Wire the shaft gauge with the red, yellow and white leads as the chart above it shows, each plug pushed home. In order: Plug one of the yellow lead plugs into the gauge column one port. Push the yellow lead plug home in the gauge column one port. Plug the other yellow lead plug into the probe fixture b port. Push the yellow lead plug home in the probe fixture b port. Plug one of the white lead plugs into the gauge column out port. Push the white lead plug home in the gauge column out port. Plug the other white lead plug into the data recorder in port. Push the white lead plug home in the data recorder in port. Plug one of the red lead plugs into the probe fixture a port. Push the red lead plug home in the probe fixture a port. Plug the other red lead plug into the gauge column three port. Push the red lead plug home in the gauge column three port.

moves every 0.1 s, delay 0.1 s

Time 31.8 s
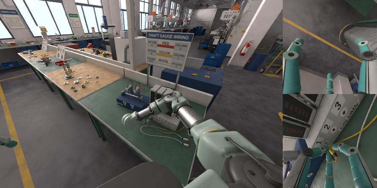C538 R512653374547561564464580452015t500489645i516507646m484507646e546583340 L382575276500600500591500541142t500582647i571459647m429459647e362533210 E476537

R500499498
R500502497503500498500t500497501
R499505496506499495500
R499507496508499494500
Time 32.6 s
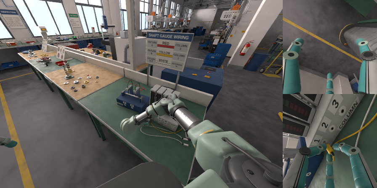C538 R511655373550552569469586458022t500481646i517509647m483509647e541586339 L382575276500600500591500541142t500582647i571459647m429459647e362533210 E476537

R501498499t500501500m505498500
Rt500499500i495497500m505498500
Rt500503499i499499499m502499499
Rt500511495i489494494m512494493
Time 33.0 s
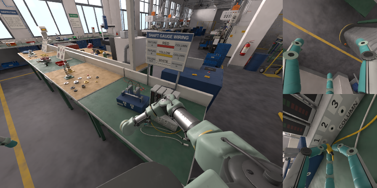C538 R511655373551550570470587460016t500482647i513507647m487507647e539586338 L382575276500600500591500541142t500582647i571459647m429459647e362533210 E476537

R502498500t500519491i480489487m521488486
R502498499t500523487i474486481m527485480
Ri475486482m526485481
R502498499
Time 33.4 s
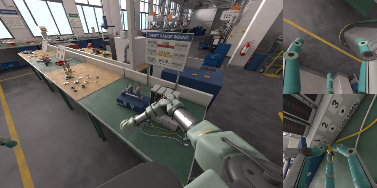C538 R511655373551550570471587460011t500485646i511506646m489506646e540586338 L382575276500600500591500541142t500582647i571459647m429459647e362533210 E476537

R503499501i476486482
R506499505
R509499510
R512499514
